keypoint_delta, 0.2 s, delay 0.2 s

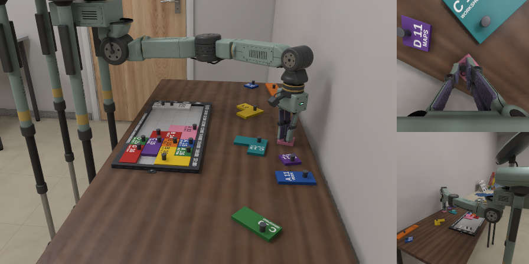R 286 483 962, 0 100 0, -47 0 88, 12. Base. Camera 517, 0 44 90, 100 -1 0

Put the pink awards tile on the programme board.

R500490500494500511506500489
